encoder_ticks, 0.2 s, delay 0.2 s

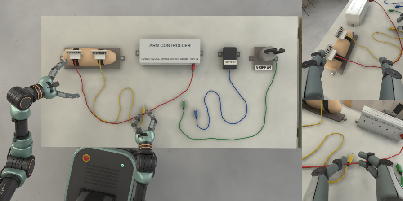R joints -14 3 114 19 -47 51, 523 -199 47, 79 21 -57, 43 -86 28, 27, tips 0 -23 146, 12 22 146, -12 22 146. L joints 24 3 99 34 -91 37, 617 134 169, 45 -52 -73, -85 -50 -17, 126, tips 0 75 145, 12 -74 147, -12 -74 147. Torso joints 725. Base. Camera 614 -224 1538, -1 0 -100, 20 -98 -1
1886,2081,3349,2259,1515,2632,27,0,-23,146,12,22,146,-12,22,146,2322,2086,3171,2440,1018,2469,126,0,75,145,12,-74,147,-12,-74,147,725,0,0,2048

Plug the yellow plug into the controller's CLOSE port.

1928,2063,3268,2258,1555,2610,27,0,-23,145,12,22,146,-12,21,147,2321,2086,3173,2440,1017,2469,126,0,75,145,12,-74,147,-12,-74,147,725,0,0,2048
